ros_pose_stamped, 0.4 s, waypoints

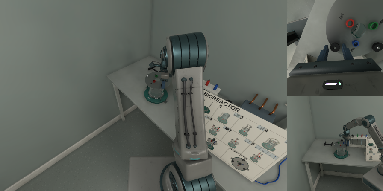R 601 20 186, 0 -1 -100, 99 -14 0, 41. Base. Camera 3 151 734, 67 0 -74, 1 -100 0
pose: {position: {x: 0.6009, y: 0.0205, z: 0.1855}, orientation: {x: 0.756, y: 0.655, z: -0.002, w: 0.004}}
gripper: {position: 0.0411}
base: {forward: 0.0000, left: 0.0000, turn_left: 0.000}

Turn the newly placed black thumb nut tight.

pose: {position: {x: 0.6009, y: 0.0185, z: 0.1855}, orientation: {x: 0.392, y: 0.920, z: -0.005, w: 0.004}}
base: {forward: 0.0000, left: 0.0000, turn_left: -0.001}
